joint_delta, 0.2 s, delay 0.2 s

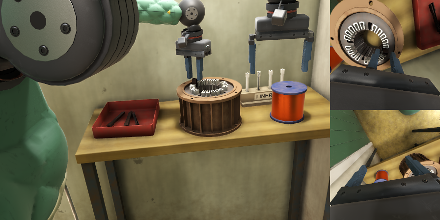R joints -7 136 -23 130 117 -42 20, 495 -550 253, 0 0 -100, 0 100 0, 110. L joints 90 -4 -99 78 -88 81 -128, 725 -322 163, -1 0 -100, 49 87 0, 30. Torso joints 860. Base. Camera -243 -417 492, 89 19 -42, 17 -98 -10

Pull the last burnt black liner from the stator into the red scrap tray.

L494500494501491492503481 B500500500
